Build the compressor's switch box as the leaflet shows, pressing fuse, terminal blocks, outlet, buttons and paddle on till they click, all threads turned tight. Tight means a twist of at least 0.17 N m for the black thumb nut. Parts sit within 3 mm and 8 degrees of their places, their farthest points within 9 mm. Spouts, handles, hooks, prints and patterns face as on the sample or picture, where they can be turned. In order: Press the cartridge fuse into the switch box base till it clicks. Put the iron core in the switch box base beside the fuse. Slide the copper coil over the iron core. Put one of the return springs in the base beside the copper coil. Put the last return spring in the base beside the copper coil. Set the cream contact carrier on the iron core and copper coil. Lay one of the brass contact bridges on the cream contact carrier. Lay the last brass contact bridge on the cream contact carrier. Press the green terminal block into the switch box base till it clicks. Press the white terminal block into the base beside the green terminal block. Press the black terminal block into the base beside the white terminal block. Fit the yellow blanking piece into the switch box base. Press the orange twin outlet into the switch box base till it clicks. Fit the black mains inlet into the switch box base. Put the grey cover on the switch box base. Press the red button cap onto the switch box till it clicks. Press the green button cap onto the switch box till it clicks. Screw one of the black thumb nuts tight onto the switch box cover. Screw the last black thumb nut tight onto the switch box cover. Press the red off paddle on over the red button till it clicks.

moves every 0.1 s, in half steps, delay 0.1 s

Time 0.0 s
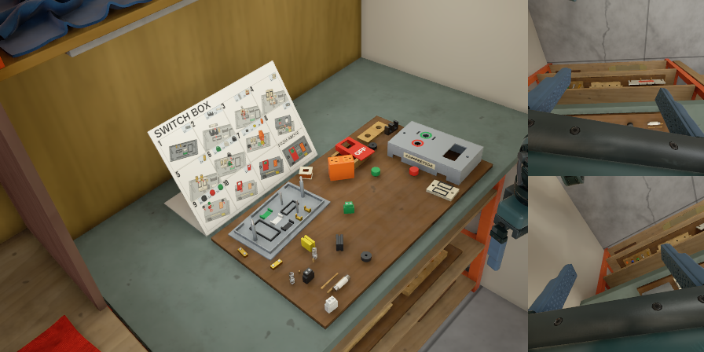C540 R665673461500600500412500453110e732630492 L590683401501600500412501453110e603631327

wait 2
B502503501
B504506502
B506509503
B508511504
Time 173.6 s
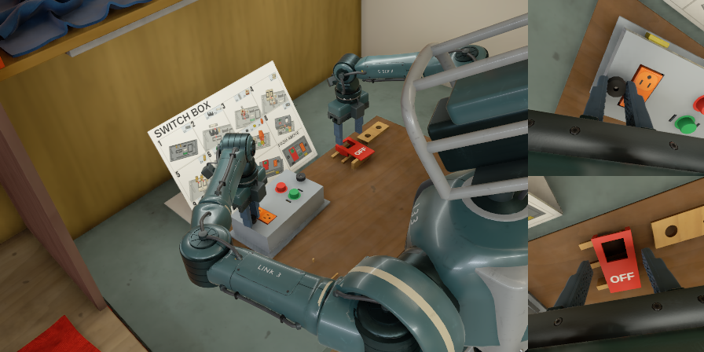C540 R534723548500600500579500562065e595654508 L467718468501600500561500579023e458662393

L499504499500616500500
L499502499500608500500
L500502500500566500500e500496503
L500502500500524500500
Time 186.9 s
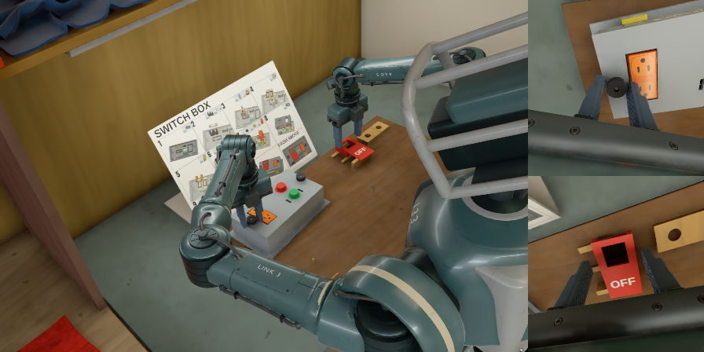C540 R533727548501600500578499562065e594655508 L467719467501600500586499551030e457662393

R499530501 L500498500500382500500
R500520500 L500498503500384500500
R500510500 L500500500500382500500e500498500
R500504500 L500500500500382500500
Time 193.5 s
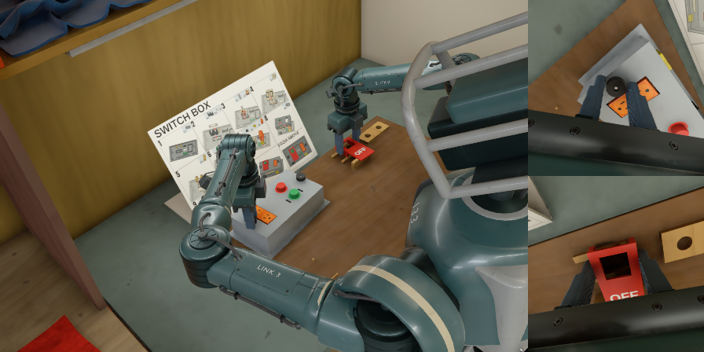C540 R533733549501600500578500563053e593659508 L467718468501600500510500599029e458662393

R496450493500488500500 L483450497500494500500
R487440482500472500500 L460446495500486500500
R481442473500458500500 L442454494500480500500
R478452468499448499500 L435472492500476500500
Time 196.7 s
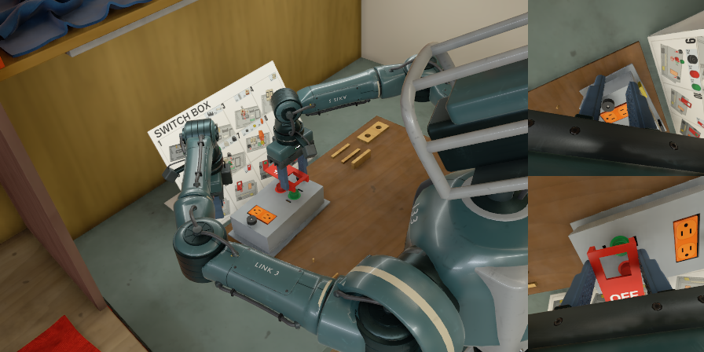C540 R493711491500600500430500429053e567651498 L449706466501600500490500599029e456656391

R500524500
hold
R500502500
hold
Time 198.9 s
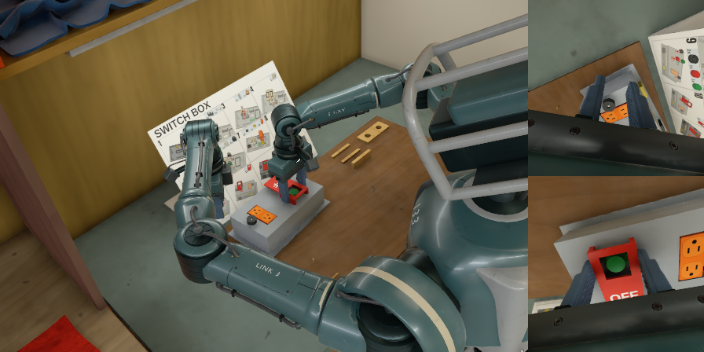C540 R492719490500600500433500426053e566655498 L450706465501600500489500599029e456656391

hold
hold
hold
R500502500500500500514
hold
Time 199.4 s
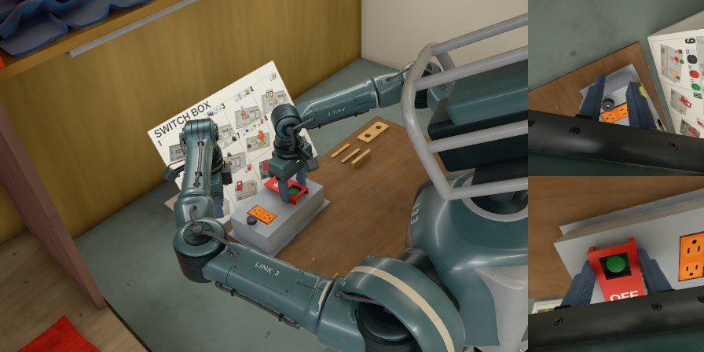C540 R492719490500600500433500426053e566655498 L449706466501600500489500599029e456656391

hold
hold
R500496500
R501478499
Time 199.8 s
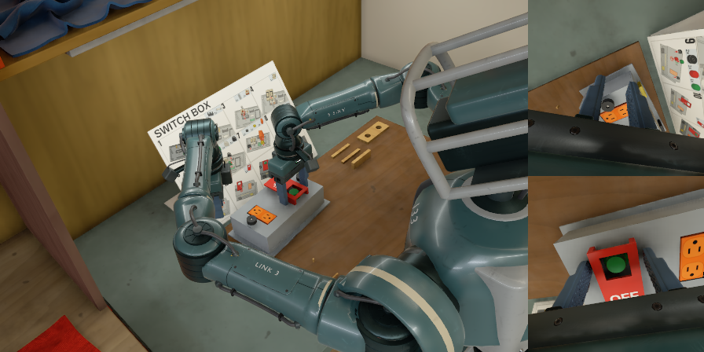C540 R492719490500600500433500426067e566655498 L449706466501600500490500599029e456656391

R506456497
R516432496
R527420493
R544418487
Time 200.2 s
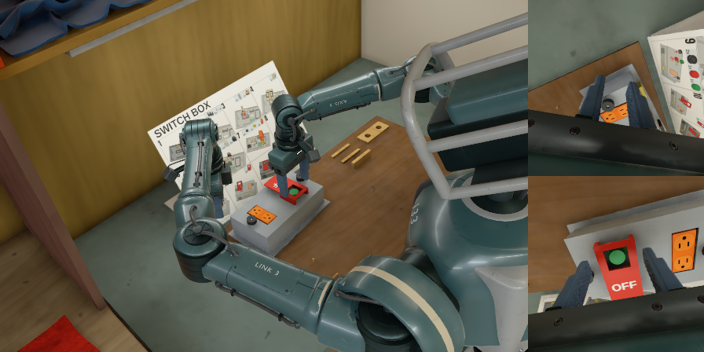C540 R495707489500600500433500426067e570648499 L449706466501600500490500599029e456656391

R555426484
R556446482
R552462484
R539480488e534482508
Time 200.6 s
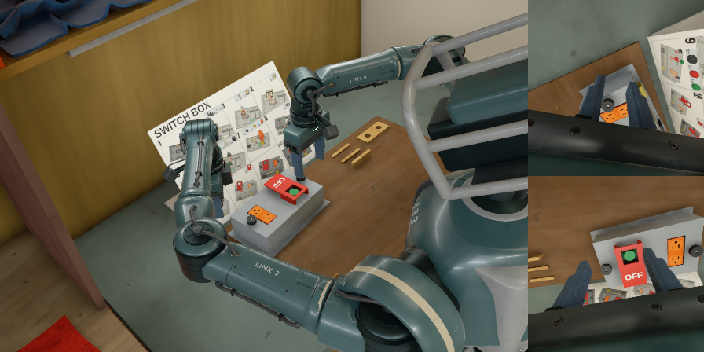C540 R505694486499600501433500426067e578642502 L449706466501600500490500599029e456656391

R528494491
R516500496
hold
hold
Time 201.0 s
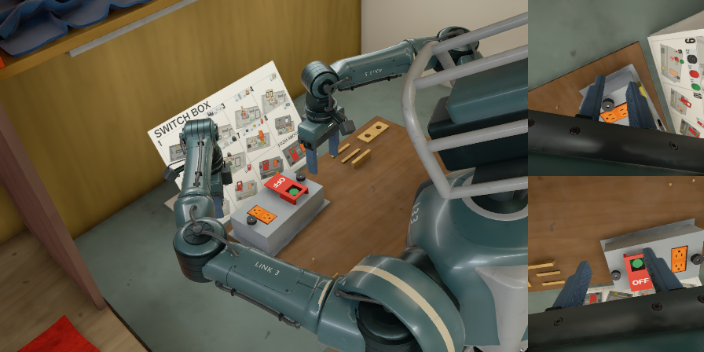C540 R511691484499600500433500426067e584640503 L449706466501600500490500599029e456656391

hold
hold
hold
hold
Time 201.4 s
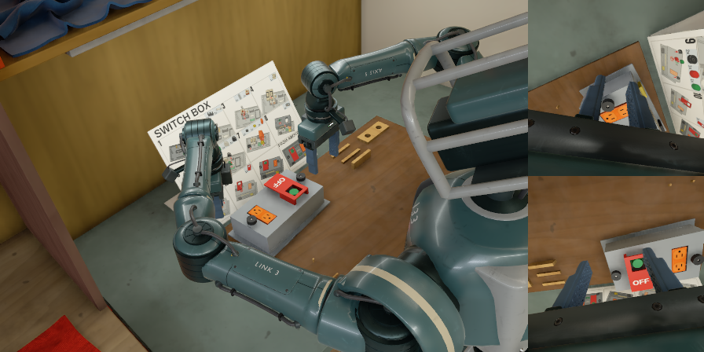C540 R511691484500600500433500426067e584640503 L449706466501600500490500599029e456656391

hold
hold
hold
hold
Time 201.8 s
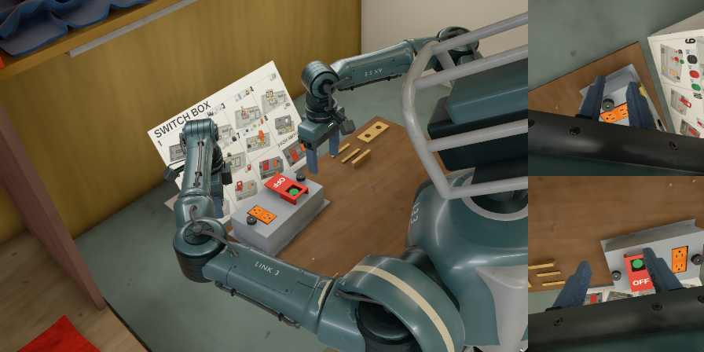C540 R511691484500600500433500426067e584640503 L449706466501600500490500599029e456656391

done
